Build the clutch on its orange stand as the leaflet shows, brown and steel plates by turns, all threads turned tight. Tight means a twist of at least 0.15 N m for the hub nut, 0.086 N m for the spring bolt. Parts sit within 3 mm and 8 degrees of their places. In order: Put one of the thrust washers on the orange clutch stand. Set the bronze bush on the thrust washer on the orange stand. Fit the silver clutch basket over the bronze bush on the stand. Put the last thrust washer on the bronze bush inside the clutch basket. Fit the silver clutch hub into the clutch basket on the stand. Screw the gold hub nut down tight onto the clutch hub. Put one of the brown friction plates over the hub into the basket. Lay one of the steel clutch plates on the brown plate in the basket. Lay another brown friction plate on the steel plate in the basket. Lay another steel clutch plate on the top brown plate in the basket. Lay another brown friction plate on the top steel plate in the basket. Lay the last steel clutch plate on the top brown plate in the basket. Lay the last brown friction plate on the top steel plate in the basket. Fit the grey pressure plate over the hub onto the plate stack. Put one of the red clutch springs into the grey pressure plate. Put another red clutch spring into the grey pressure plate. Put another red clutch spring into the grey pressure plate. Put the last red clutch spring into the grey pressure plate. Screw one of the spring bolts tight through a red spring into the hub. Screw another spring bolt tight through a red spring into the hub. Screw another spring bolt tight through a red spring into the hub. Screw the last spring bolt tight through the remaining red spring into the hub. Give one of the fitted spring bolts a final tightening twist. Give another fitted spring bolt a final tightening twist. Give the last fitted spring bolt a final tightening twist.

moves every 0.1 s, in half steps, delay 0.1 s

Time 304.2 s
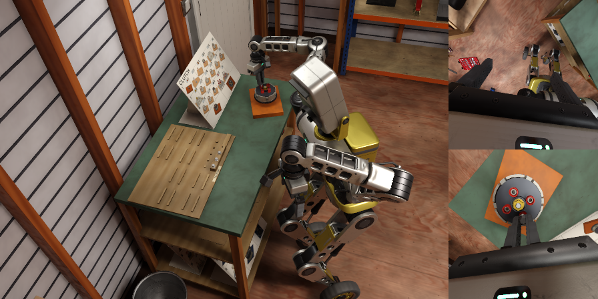C548 R509848663505599490427497432011e572787640 L522766433500600500476500597110e588739421

R497504499
hold
hold
R497506502
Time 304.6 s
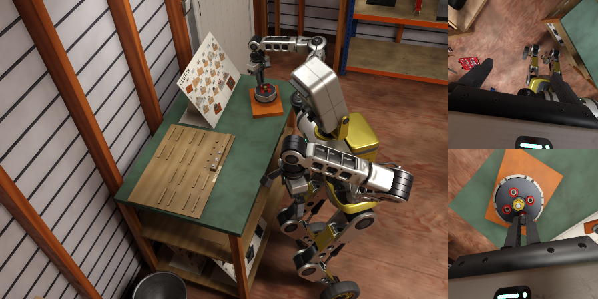C548 R509848663506599489427497432011e571787640 L522766433500600500476500597110e588739421

R498506504
R499504503
R501504502
R504504502
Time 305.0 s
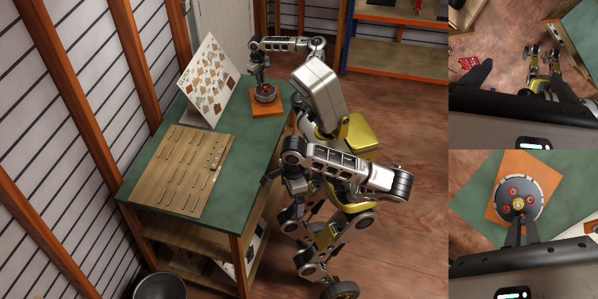C548 R508849663506599489427497432011e571787640 L522766433500600500476500597110e588739421

R505506501
R504504500
R505504497
R507506496
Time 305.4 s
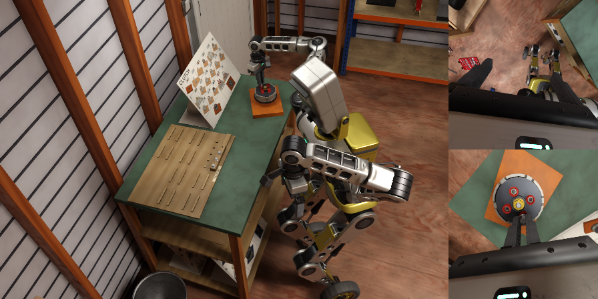C548 R509849663505599489427496432011e572787640 L522766433500600500476500597110e588739421

R504506495
hold
R501504495
R500504496
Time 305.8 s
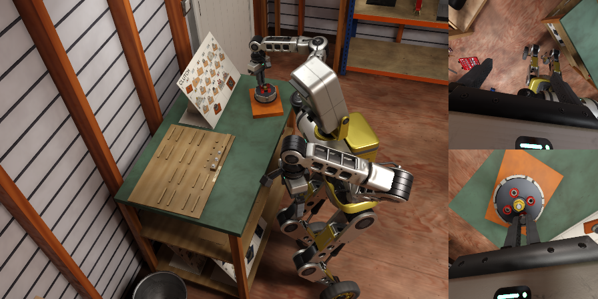C548 R509849662505599490427497432011e572787640 L522766433500600500476500597110e588739421

R495506496
hold
R495504499
R493504500
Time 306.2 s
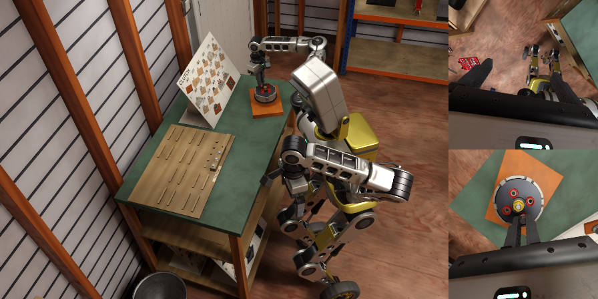C548 R509849662506599490427497432011e571787640 L522766433500600500476500597110e588739421

R491504501
R495504503
R498506504
R499506505
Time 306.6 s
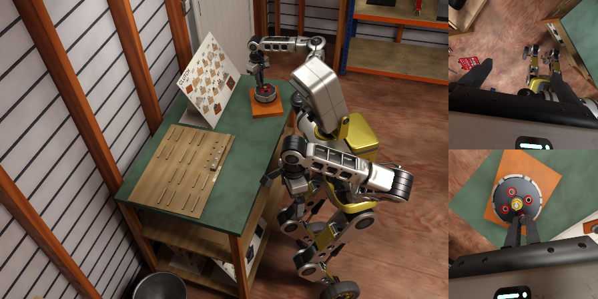C548 R508849662506599489427497432011e570787640 L522766433500600500476500597110e588739421

R501504506
R502504508
R505506509
R506504506
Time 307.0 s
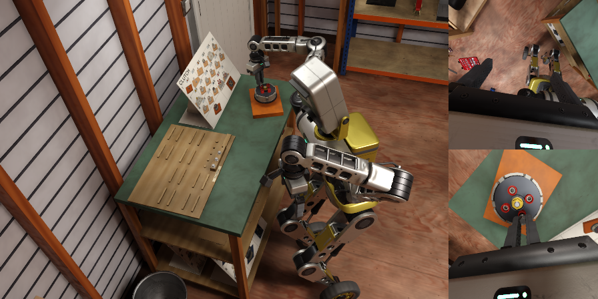C548 R508849663505599489427496432011e571787640 L522766433500600500476500597110e588739421

R506504503
R503502501
R501502502
R500504500
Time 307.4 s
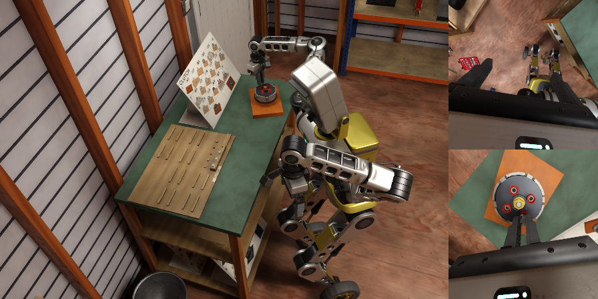C548 R508849663505599489427496432011e571787640 L522766433500600500476500597110e588739421

R500506500
R500504500500500500500
R500504500
R500506500498502501500
hold
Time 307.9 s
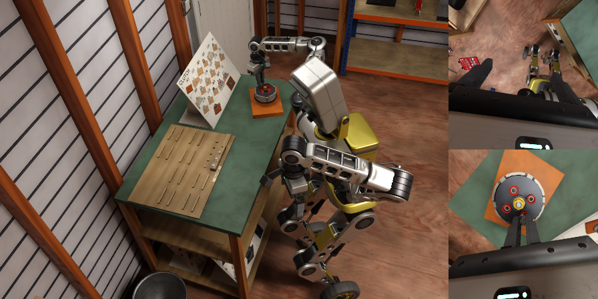C548 R508850663505599489427496432011e571787640 L522766433500600500476500597110e588739421

hold
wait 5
R498504501
R501504502
hold
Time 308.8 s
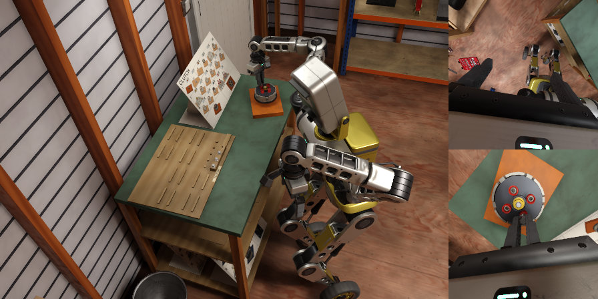C548 R508850663505599488427496432011e571787640 L522766433500600500476500597110e588739421

R502506499
hold
R502506496
R501504497
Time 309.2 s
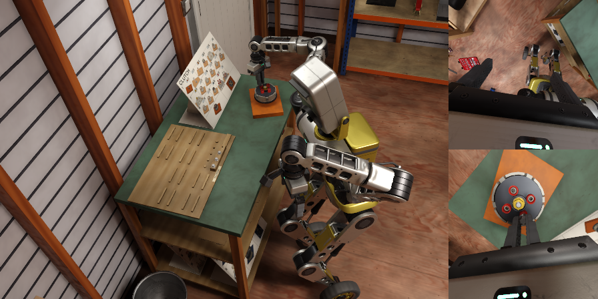C548 R509850663505599489427496432011e571787640 L522766433500600500476500597110e588739421

R498504501
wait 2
R500506500
hold
R500508500
hold
R500506500
R500506500499498498500
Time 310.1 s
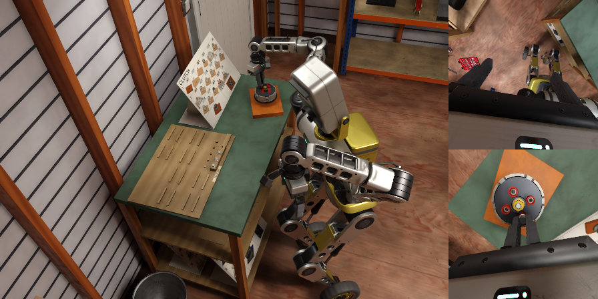C548 R509850663505599489426496432011e571787640 L522766433500600500476500597110e588739421

hold
R500504500
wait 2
R497506502
R496504505
hold
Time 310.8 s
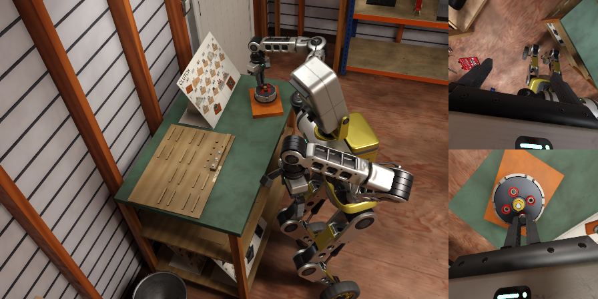C548 R509850663506599488427497432011e570787640 L522766433500600500476500597110e588739421

R495506507
R496506509
R497504511
R498506508
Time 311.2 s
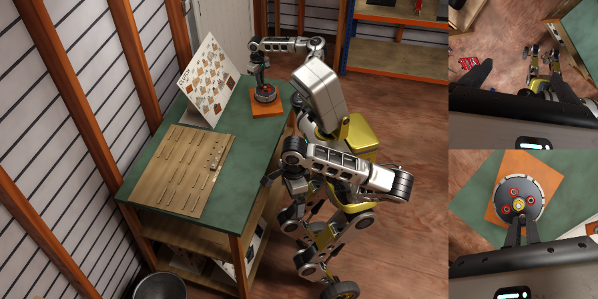C548 R509850663507599487427496432011e570787641 L522766432500600500476500597110e588739421

R499506505504502502500
R499504503
R500504500
R501506497
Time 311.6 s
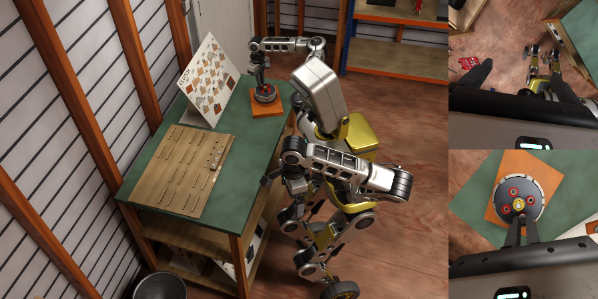C548 R509850663506599489427497432011e571787640 L522766433500600500476500597110e588739421

R502504496
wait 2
R501506497
R502506496497500499500
R505504497
hold
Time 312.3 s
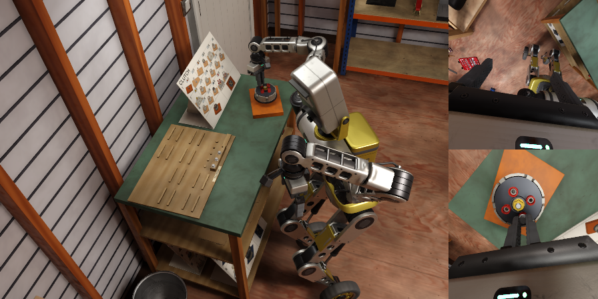C548 R509850663505599489426497433011e571787640 L522766433500600500476500597110e588739421

R507506496
R509506495
R510504494
R500500500500500500500
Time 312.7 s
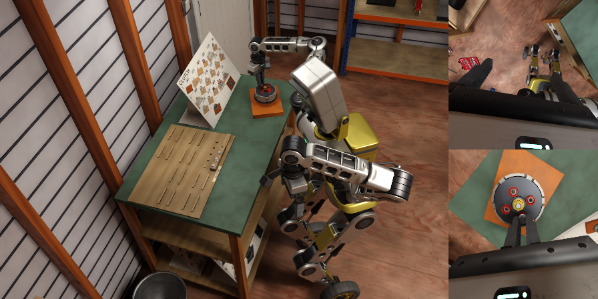C548 R509850663505599489426496433011e572787640 L522766433500600500476500597110e588739421

hold
hold
hold
hold
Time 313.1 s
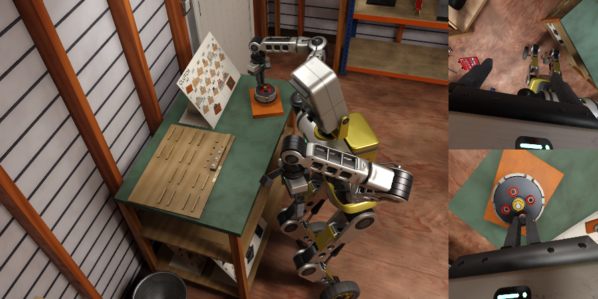C548 R509850663505599489426496433011e572787640 L522766433500600500476500597110e588739421

R502500499496500498500
R500498500489500493500
R500496500484500488500
R500494500481500488500
R499494498485500490500
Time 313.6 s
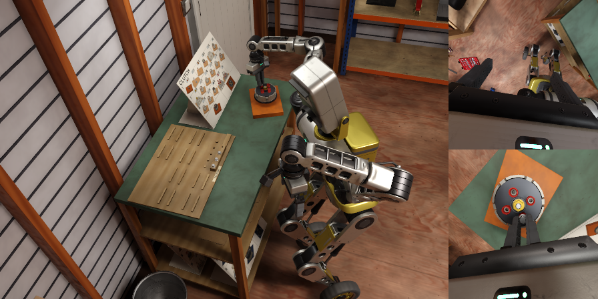C548 R509850663511598481426495433011e566788642 L522766433500600500476500597110e588739421

R500500500504500502500
hold
hold
R500500500500500500500
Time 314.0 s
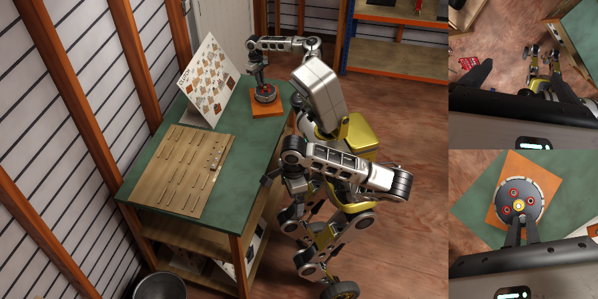C548 R509850663511597481426496433011e566787642 L522766433500600500476500597110e588739421

hold
hold
R500500500500500500510
R500500500500500500509
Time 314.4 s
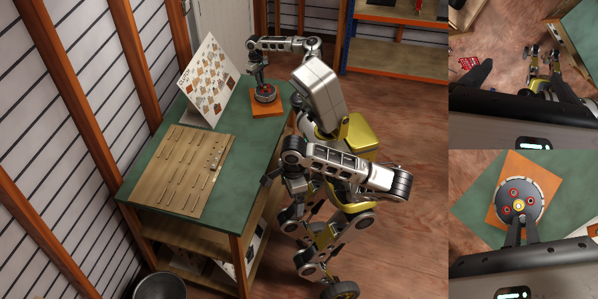C548 R509850663511598481426496433021e567787642 L522766433500600500476500597110e588739421

hold
hold
R500494500501500502500
R499474503505500504500
R498458504510500506500
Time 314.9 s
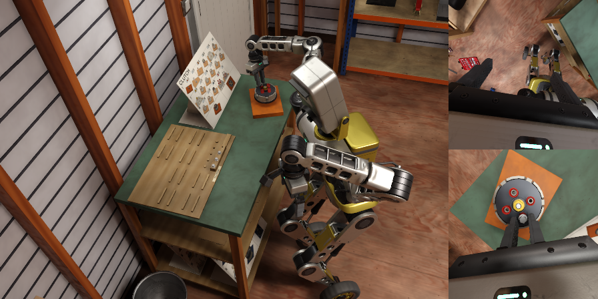C548 R509849663511598482426495433020e568787641 L522766433500600500476500597110e588739421

R500470500517500509500
R502492496521500513500
R502510496518500511500
R502518499510500506500
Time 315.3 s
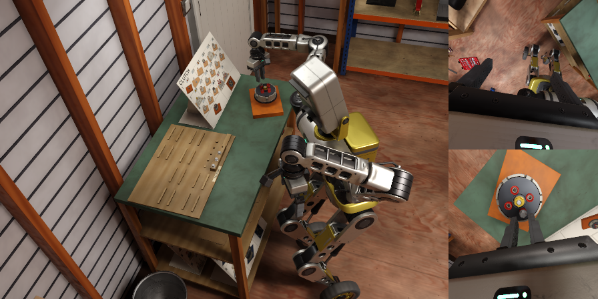C548 R509844663503600495426499433020e574785639 L522766433500600500476500597110e588739421

R500514500
hold
hold
R499500498500500500503
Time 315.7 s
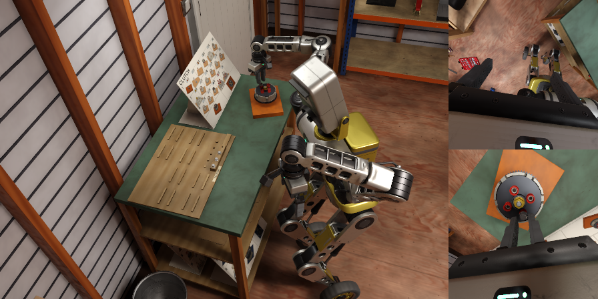C548 R509846663501600498426499432020e575785638 L522766433500600500476500597110e588739421

R501508497500506500500
R501514497500512500500
R500516500500514500500
R500514500500510500500
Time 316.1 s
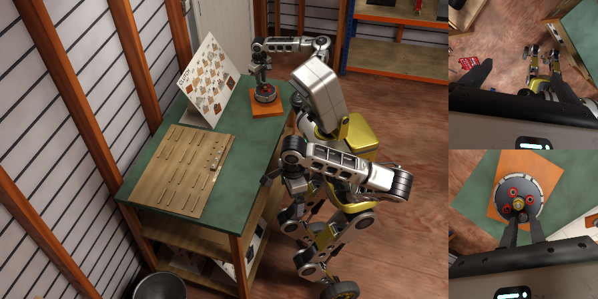C548 R509848662501600498422499437023e575785638 L522766433500600500476500597110e588739421

R500506500500506500500
hold
R500500500
hold
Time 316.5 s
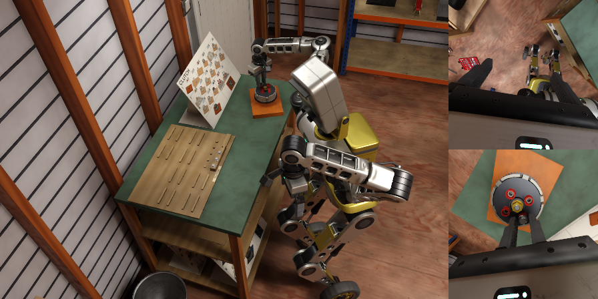C548 R509849662501600497420499440023e575785638 L522766433500600500476500597110e588739421

R500500500500500500484
hold
hold
hold
hold
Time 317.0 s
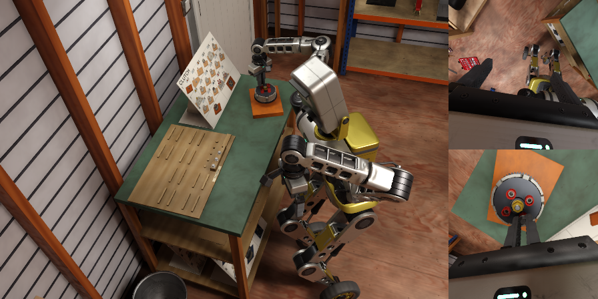C548 R509850662501600498420500440011e575785638 L522766433500600500476500597110e588739421

R499500498500500500496
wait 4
R499500498502548499500
R499500498501598497500
R499500498501614497500
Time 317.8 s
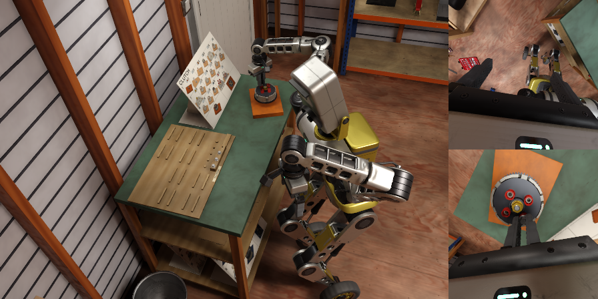C548 R509850662501600498407500462011e575784638 L522766433500600500476500597110e588739421

R499500498501614497500e499492498
R500500500502616496500
R502500499501616495500
R502500499500616496500
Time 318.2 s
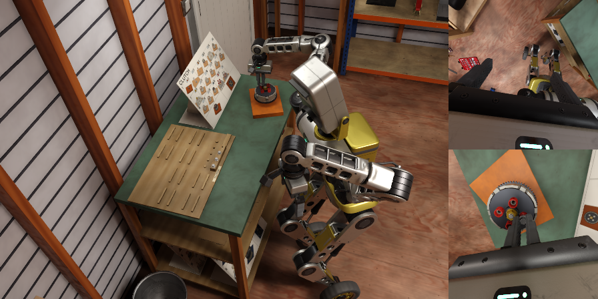C548 R509850662501600498412501547011e574781638 L522766433500600500476500597110e588739421

R502500499501616497500
R502500499501616495500
R502500499500616496500
R501500497501616497500
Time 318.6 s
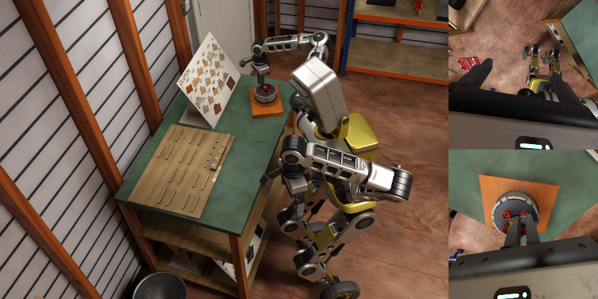C548 R509850662501600498480502598011e573776637 L522766433500600500476500597110e588739421

R501500497501616497500
R501500497500616496500
R501500497500616496500e489484497
R501500497501616497500
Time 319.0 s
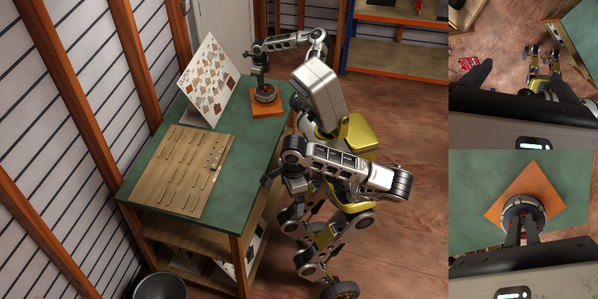C548 R509850663501600498563501578011e571772636 L522766433500600500476500597110e588739421

R501500497501616497500
R501500497501616497500
R501500497501616497500
R499500498501616497500
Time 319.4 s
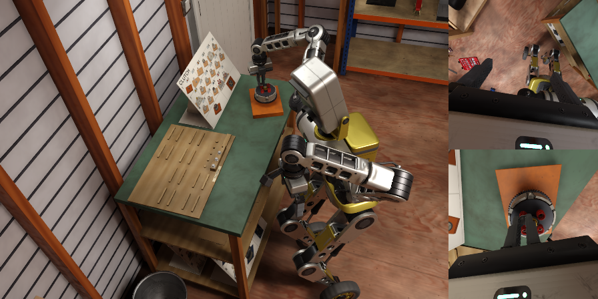C548 R509850663501600498600499501011e568766634 L522766433500600500476500597110e588739421

R499500498501616497500
R499500498501616497500
R499498498501616497500
R499498498501616497500
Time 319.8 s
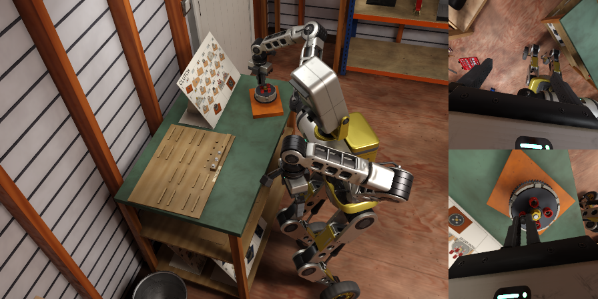C548 R509850663501600498564498423011e563760632 L522766433500600500476500597110e588739421

R499498498501608497500
R498498501502568499500
hold
R498498501
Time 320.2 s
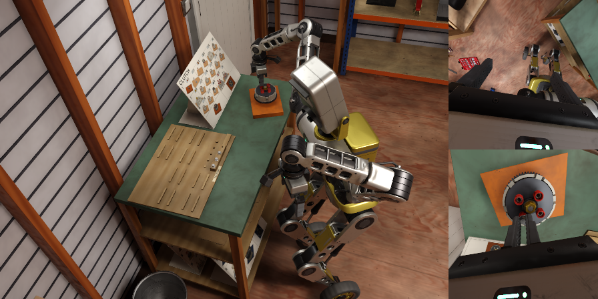C548 R509850662501600498506498400011e559756630 L522766433500600500476500597110e588739421

R498498501500500500500
hold
R498498501500498500510
R498498501500498500507
